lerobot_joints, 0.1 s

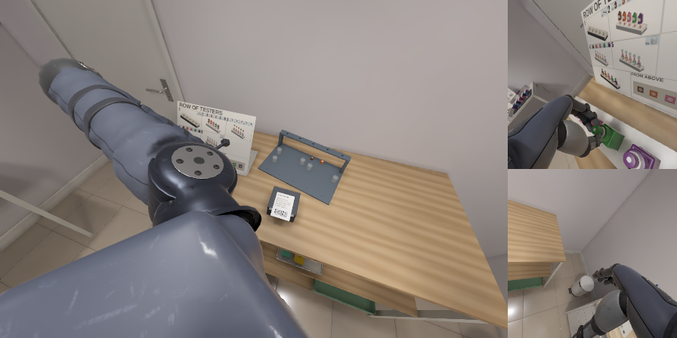R joints -51 82 99 121 95 -99 23, 351 -438 525, 0 0 -100, 100 0 0, 96, tips 15 -12 123, 21 106 124, 4 106 125, -13 107 122, -28 104 102. L joints 67 118 -124 126 -150 72 -34, 94 593 134, -4 4 -100, 36 -93 -6, 11, tips 15 -34 125, 25 -61 125, 7 -58 126, -10 -43 56, -22 -42 51. Torso joints 858. Base. Head 63 51. Camera 85 67 724, 29 56 -77, 89 -46 0
{"right_j1.pos": -51.3, "right_j2.pos": 82.1, "right_j3.pos": 99.0, "right_j4.pos": 120.7, "right_j5.pos": 95.4, "right_j6.pos": -99.4, "right_j7.pos": 23.3, "right_grip.pos": 100, "right_thumb_x.pos": 14.9, "right_thumb_y.pos": -12.0, "right_thumb_z.pos": 123.1, "right_index_x.pos": 21.1, "right_index_y.pos": 105.7, "right_index_z.pos": 124.2, "right_middle_x.pos": 3.9, "right_middle_y.pos": 106.3, "right_middle_z.pos": 125.3, "right_ring_x.pos": -12.6, "right_ring_y.pos": 106.7, "right_ring_z.pos": 121.6, "right_little_x.pos": -28.2, "right_little_y.pos": 104.4, "right_little_z.pos": 102.2, "left_j1.pos": 66.5, "left_j2.pos": 118.4, "left_j3.pos": -123.6, "left_j4.pos": 125.8, "left_j5.pos": -150.2, "left_j6.pos": 72.0, "left_j7.pos": -33.7, "left_grip.pos": 11, "left_thumb_x.pos": 15.0, "left_thumb_y.pos": -33.7, "left_thumb_z.pos": 124.7, "left_index_x.pos": 24.6, "left_index_y.pos": -60.8, "left_index_z.pos": 125.2, "left_middle_x.pos": 7.0, "left_middle_y.pos": -57.8, "left_middle_z.pos": 125.6, "left_ring_x.pos": -9.8, "left_ring_y.pos": -43.2, "left_ring_z.pos": 56.1, "left_little_x.pos": -22.0, "left_little_y.pos": -41.7, "left_little_z.pos": 51.2, "t1.pos": 858.2, "forward.pos": 0.0, "left.pos": 0.0, "turn_left.pos": 0.0, "pan.pos": 62.7, "tilt.pos": 50.7}

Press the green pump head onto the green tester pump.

{"right_j1.pos": -51.3, "right_j2.pos": 82.1, "right_j3.pos": 99.1, "right_j4.pos": 120.7, "right_j5.pos": 95.4, "right_j6.pos": -99.4, "right_j7.pos": 23.2, "right_grip.pos": 100, "right_thumb_x.pos": 14.9, "right_thumb_y.pos": -12.0, "right_thumb_z.pos": 123.1, "right_index_x.pos": 21.1, "right_index_y.pos": 105.6, "right_index_z.pos": 124.3, "right_middle_x.pos": 3.9, "right_middle_y.pos": 106.3, "right_middle_z.pos": 125.3, "right_ring_x.pos": -12.6, "right_ring_y.pos": 106.7, "right_ring_z.pos": 121.6, "right_little_x.pos": -28.2, "right_little_y.pos": 104.3, "right_little_z.pos": 102.2, "left_j1.pos": 65.9, "left_j2.pos": 119.5, "left_j3.pos": -122.1, "left_j4.pos": 126.8, "left_j5.pos": -149.5, "left_j6.pos": 72.5, "left_j7.pos": -34.8, "left_grip.pos": 17, "left_thumb_x.pos": 15.0, "left_thumb_y.pos": -30.7, "left_thumb_z.pos": 124.7, "left_index_x.pos": 24.6, "left_index_y.pos": -64.8, "left_index_z.pos": 125.2, "left_middle_x.pos": 7.0, "left_middle_y.pos": -61.7, "left_middle_z.pos": 125.6, "left_ring_x.pos": -9.9, "left_ring_y.pos": -43.0, "left_ring_z.pos": 55.8, "left_little_x.pos": -21.4, "left_little_y.pos": -40.9, "left_little_z.pos": 51.4, "t1.pos": 858.2, "forward.pos": 0.1, "left.pos": 0.2, "turn_left.pos": 0.0, "pan.pos": 62.5, "tilt.pos": 50.7}
